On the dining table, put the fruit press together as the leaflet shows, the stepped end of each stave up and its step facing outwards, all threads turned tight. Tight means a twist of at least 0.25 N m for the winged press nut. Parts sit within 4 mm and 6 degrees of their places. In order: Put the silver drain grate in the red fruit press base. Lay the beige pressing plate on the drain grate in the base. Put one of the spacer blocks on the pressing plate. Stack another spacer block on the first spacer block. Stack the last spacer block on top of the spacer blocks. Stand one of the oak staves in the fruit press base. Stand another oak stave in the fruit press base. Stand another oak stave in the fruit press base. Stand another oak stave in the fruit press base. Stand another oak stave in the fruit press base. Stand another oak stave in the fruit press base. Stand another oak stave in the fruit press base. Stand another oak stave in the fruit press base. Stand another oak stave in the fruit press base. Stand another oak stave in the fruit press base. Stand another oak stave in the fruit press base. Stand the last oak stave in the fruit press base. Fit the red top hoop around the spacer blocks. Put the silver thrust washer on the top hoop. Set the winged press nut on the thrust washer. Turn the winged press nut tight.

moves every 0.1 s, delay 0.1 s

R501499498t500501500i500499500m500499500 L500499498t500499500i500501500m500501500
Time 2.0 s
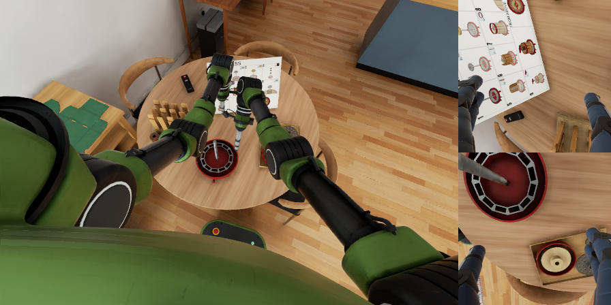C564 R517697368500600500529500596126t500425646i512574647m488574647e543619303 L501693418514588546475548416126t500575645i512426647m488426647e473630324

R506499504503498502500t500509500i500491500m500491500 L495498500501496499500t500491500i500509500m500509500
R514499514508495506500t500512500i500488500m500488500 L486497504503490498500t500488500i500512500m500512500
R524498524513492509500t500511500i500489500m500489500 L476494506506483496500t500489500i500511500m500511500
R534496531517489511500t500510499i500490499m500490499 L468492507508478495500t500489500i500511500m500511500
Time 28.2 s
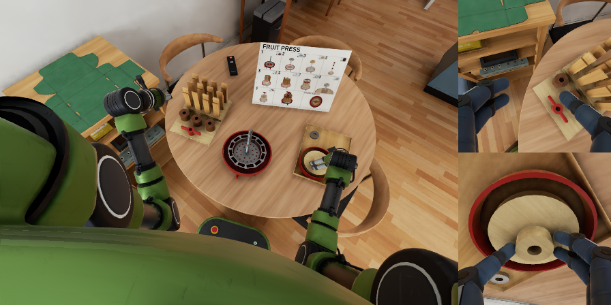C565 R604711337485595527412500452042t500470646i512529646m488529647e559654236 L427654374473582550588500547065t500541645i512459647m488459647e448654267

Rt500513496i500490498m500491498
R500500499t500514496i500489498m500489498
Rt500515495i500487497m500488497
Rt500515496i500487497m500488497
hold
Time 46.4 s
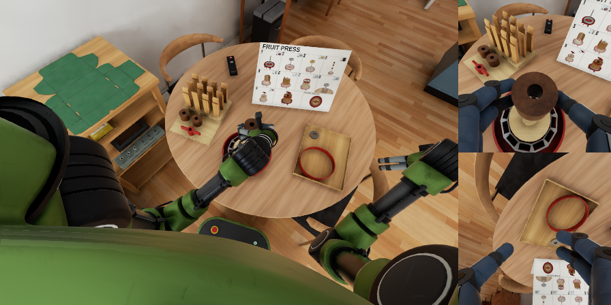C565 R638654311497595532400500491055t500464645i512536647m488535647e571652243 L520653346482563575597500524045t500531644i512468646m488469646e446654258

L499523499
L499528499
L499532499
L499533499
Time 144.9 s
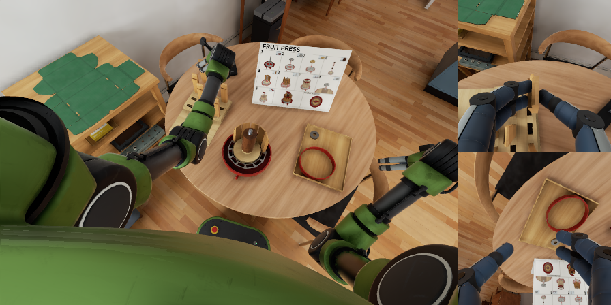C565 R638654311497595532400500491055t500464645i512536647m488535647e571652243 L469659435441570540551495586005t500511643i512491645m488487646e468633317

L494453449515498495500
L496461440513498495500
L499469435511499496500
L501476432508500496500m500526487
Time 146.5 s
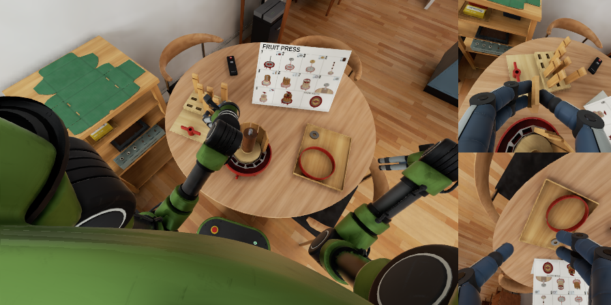C565 R638654311497595532400500491055t500464645i512536647m488535647e571652243 L487647351459570558570483570005t500511643i512491645m488487646e444654255

L537536453490515510500t500476487m500526486
L536537459490513510500
L533537469491511510500
L529535479492508510500
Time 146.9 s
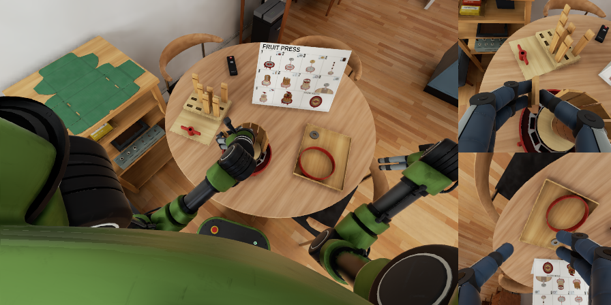C565 R638654312497595532400500491055t500464645i512536647m488535647e571652244 L499658337459571557581499559005t500511643i512491645m488487646e440653254

L523532490495505508500
L516527497497502504500
L510519501
hold
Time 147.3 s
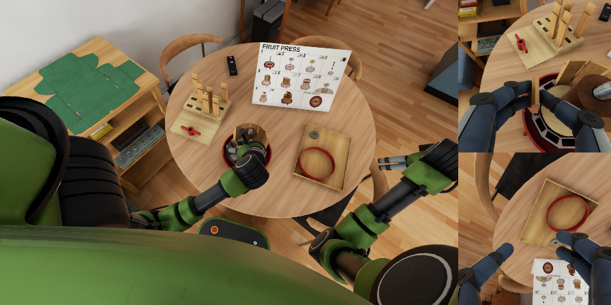C565 R638654312497595532400500491055t500464645i512536647m488535647e571652243 L506668335456571555583507556005t500511643i512491645m488487646e442654257

hold
hold
L499500500
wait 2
L499502499
L498504499500499500500
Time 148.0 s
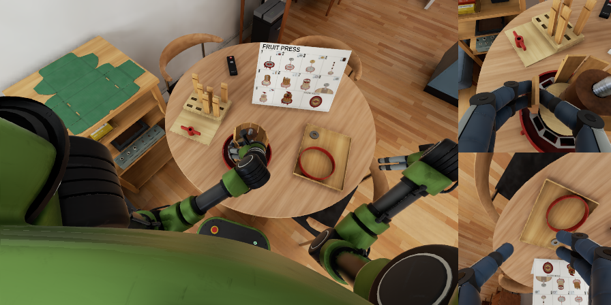C565 R638654311497595532400500491055t500464645i512536647m488535647e571652243 L506669335457571555583507556005t500511643i512491645m488487646e442654257

L498506499t500477487m500527485
L498506499499499501500
L499506499
L499506499
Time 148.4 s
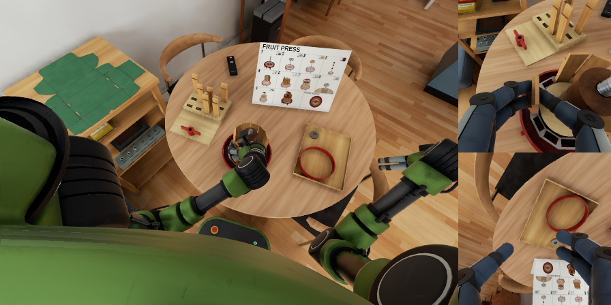C565 R638654311497595532400500491055t500464645i512536647m488535647e571652243 L506671335456571554582508556005t500511643i512491645m488487646e442654257

L499506499
L499507499
L499507499
L499507500
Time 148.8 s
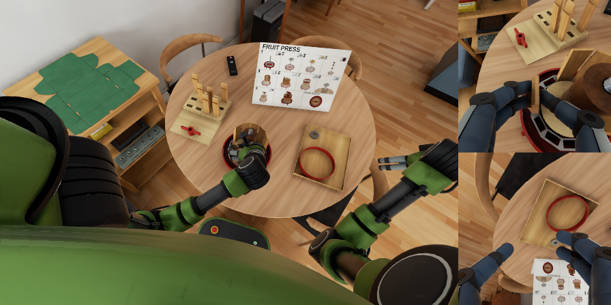C565 R638654311497595532400500491055t500464645i512536647m488535647e571652243 L506673335455571554582509556005t500511643i512491645m488487646e442654257

L499506500
L499506499
L499506499
L499507499
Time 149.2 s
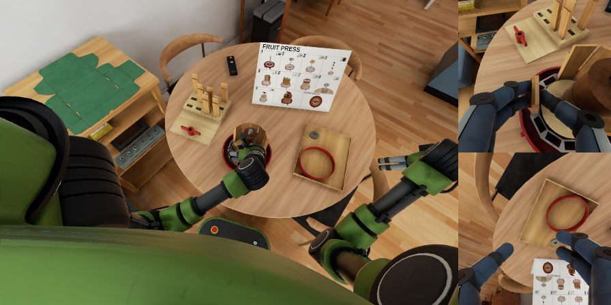C565 R638654311497595532400500491055t500464645i512536647m488535647e571652243 L506676335455571554582509556005t500511643i512491645m488487646e442654256

L499507499
L499506499
L499505499
L500504499
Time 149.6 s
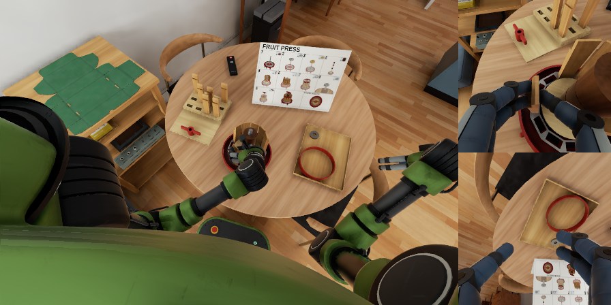C565 R638654311497595532400500491055t500464645i512536647m488535647e571652243 L506678335456571554582509556005t500511643i512491645m488488646e441654256

hold
L499499499t500477488
hold
hold
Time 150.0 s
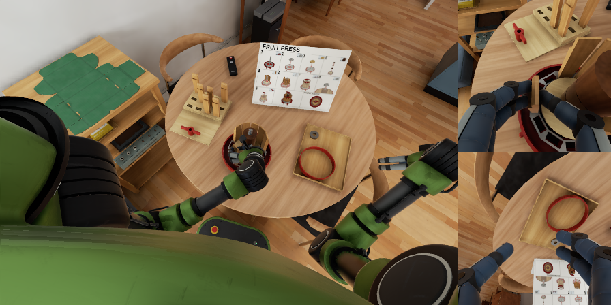C565 R638654312497595532400500491055t500464645i512536647m488535647e571652244 L506678335456571554582509556004t500511643i512491645m488487646e441654256

L499500500
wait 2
Lt500482491i500515493m500523488
L499501499t500493497i500506498m500509496
L499500499t500501500i500499500m500499500
Lt500502500i500498500m500498500
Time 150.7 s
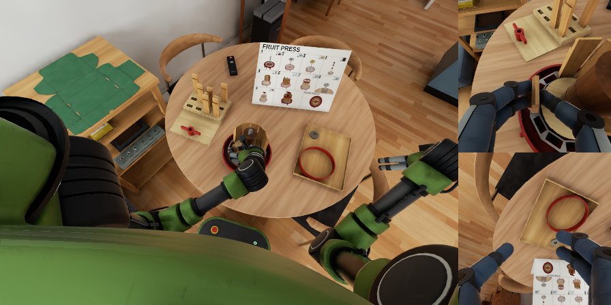C565 R638654312497595532400500491055t500464645i512536647m488535647e571652244 L506678335456571554582509556006t500512643i512490645m488487646e441654256

L499499500t500503500i500497500m500497500
L499497499i500497500
L501490497i500498500m500498500
L503482494t500501500i500497500m500498500
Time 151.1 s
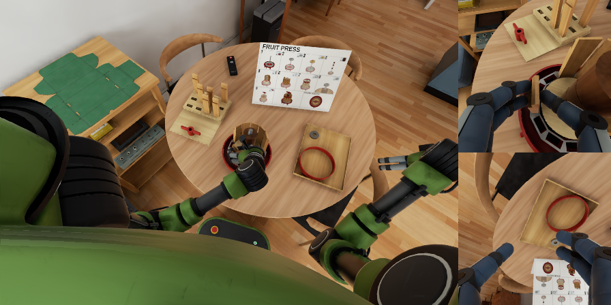C565 R638654312497595532400500491055t500464645i512536647m488535647e571652243 L506678335456572554582509556012t500515644i512487645m488484646e441654256

L506470491t500503501i500496501
L506461491500499500500i500496501
L499452501501497500500t500503501i500497501m500499500
L489449515501494499500t500502501
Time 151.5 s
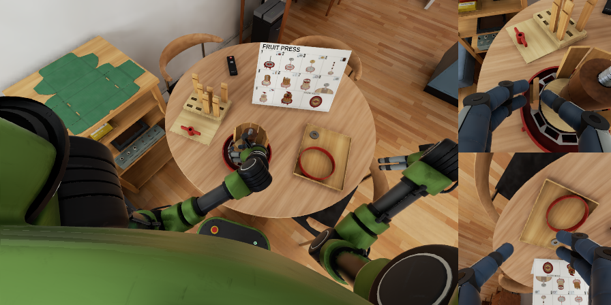C565 R638654311497595532400500491055t500464645i512536647m488535647e571652243 L508668333456572554582508557017t500517644i512483646m488482646e445654258

L479454533501493499500
L473464547501492499500t500501501i500499500
L471474557501492500500
L472481562502493500500
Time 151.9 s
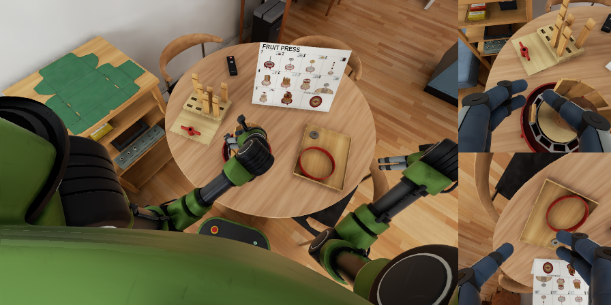C565 R638654312497595532400500491055t500464645i512536647m488535647e571652244 L501654344452572551577507563020t500519645i512482646m488482646e453654263

L475487565502493499500
L477492567502493499500
L481496569502493499500
L484500570502493499500
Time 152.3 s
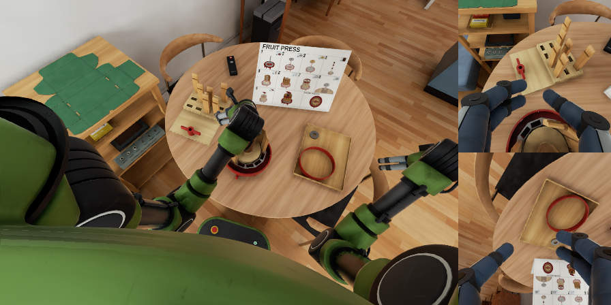C565 R638654311497595532400500491055t500464645i512536647m488535647e571652243 L493650366449572547572506570020t500519646i512482646m488482646e461653273

L488504570502493499500
L492507570502493499500
L496510570502493499500
L499513569502493499500
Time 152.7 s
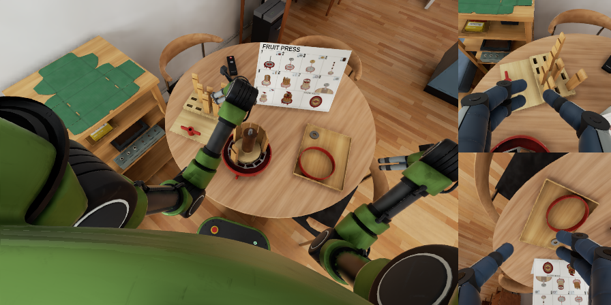C565 R638654311497595532400500491055t500464645i512536647m488535647e571652243 L490650386445571544566504575020t500519646i512482646m488482646e466650284

L502518568502493499500
L505523566502493499500
L509529561502493499500
L511534554502494499500
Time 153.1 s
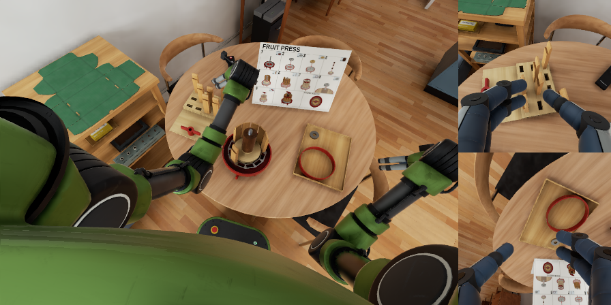C565 R638654311497595532400500491055t500464645i512536647m488535647e571652243 L490657412442571539558503581021t500519646i512482646m488482646e473640304

L510538541502495499500
L508540528502496499500
L505537514
L503532505501499499500
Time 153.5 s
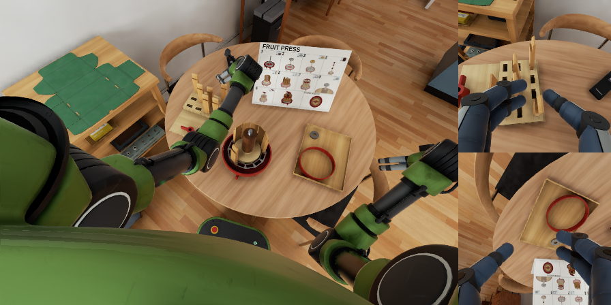C565 R638654311497595532400500491055t500464645i512536647m488535647e571652243 L493669426439571536552501585021t500519646i512482646m488482646e478632314

L502521500
hold
hold
hold
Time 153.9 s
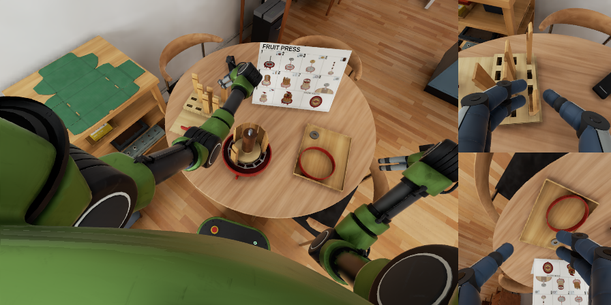C565 R638654311497595532400500491055t500464645i512536647m488535647e571652243 L494676426439571536552500586021t500519646i512482646m488482646e478632314

L499500499
hold
L499502500
L500506501
L501509502501500500500
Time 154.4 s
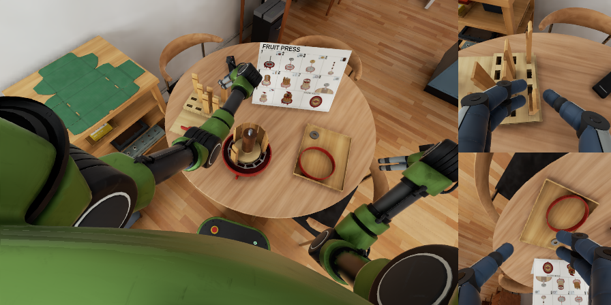C565 R638654311497595532400500491055t500464645i512536647m488535647e571652243 L494677427439571536552500585021t500519646i512482646m488482646e478631314

L501511502
L500513500
L499513499
L499513498
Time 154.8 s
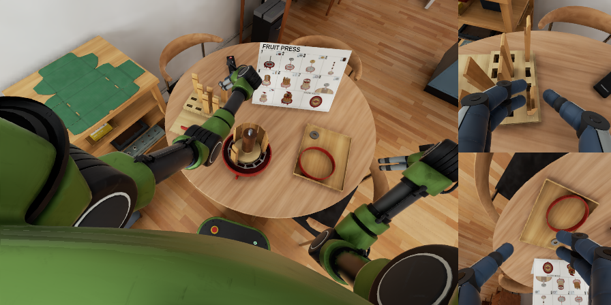C565 R638654311497595532400500491055t500464645i512536647m488535647e571652243 L494681427439570537552500585021t500519646i512482646m488482646e479630315

L498513497
L498513497
L498513497
L499510498
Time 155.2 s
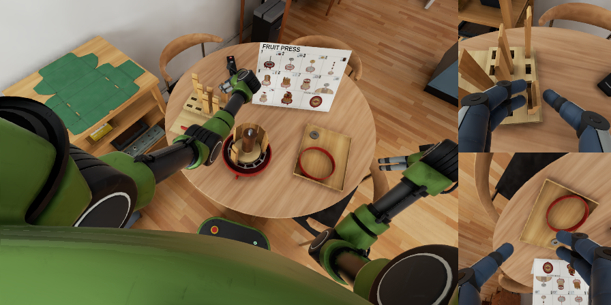C565 R638654311497595532400500491055t500464645i512536647m488535647e571652243 L494685427439570537552500585021t500519646i512482646m488482646e479630315

L499505498
hold
hold
hold
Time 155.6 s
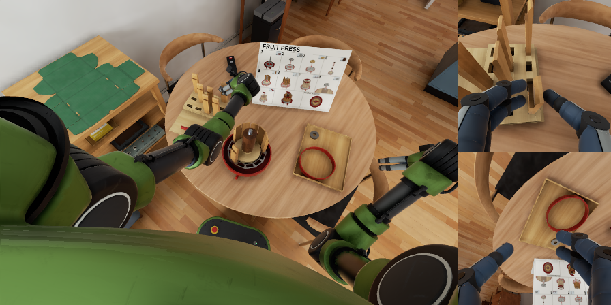C565 R638654311497595532400500491055t500464645i512536647m488535647e571652243 L494687426439570537552500585021t500519646i512482646m488482646e479630315

hold
L499500500t500495500i500504500m500505500
hold
Lt500495500i500504500
Lt500495500i500504500m500505500
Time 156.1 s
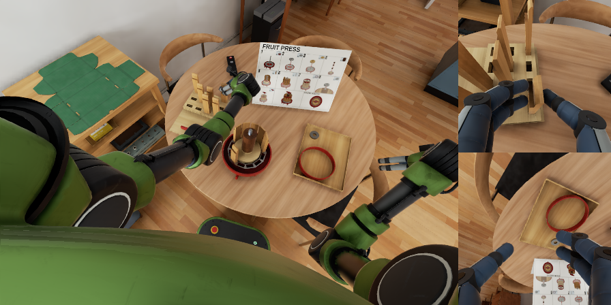C565 R638654311497595532400500491055t500464645i512536647m488535647e571652243 L494688427439570537552500585012t500515646i512485646m488486647e479630316

Li500504500m500505500
Lt500500499i500504500m500500499
Lt500489495i500506497m500508496
Lt500479489i500512494m500516493
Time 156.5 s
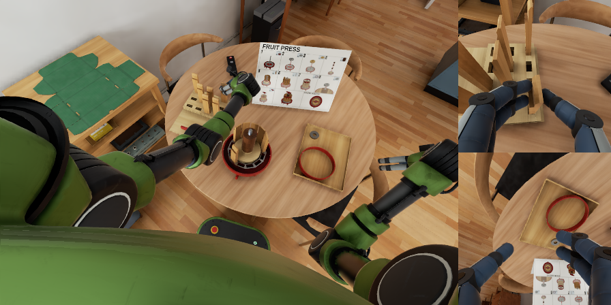C565 R638654311497595532400500491055t500464645i512536647m488535647e571652243 L494688427439570537552500585008t500513645i512489646m488486646e479630316

Lt500476487i500515492m500519491
L499499499i500516493m500521491
L499494499t500477487i500516492m500522490
L499485499t500476487i500517492m500523490
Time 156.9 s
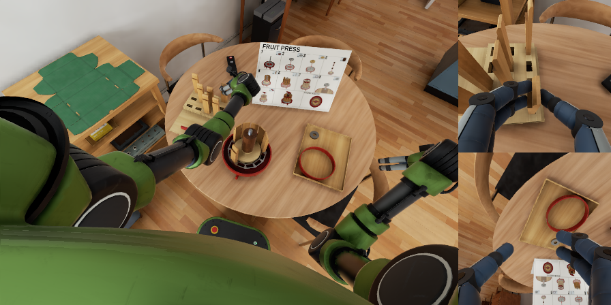C565 R638654311497595532400500491055t500464645i512536647m488535647e571652243 L494688426439570537552500585005t500511644i512490645m488486646e479630316

L500473499m500523489
L500462499
L500451499
L499441499
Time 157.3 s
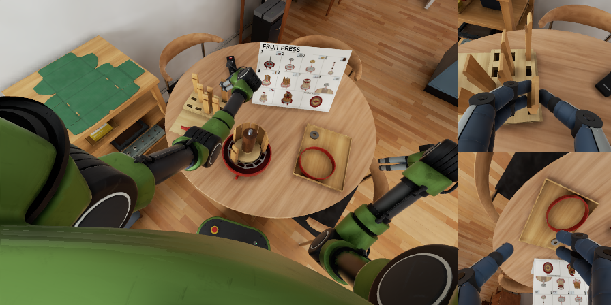C565 R638654311497595532400500491055t500464645i512536647m488535647e571652243 L494677426440571537552500585005t500510644i512490645m488486646e478632314

L497434497
L494430494
L488432486499499501500
L481437476499498501500
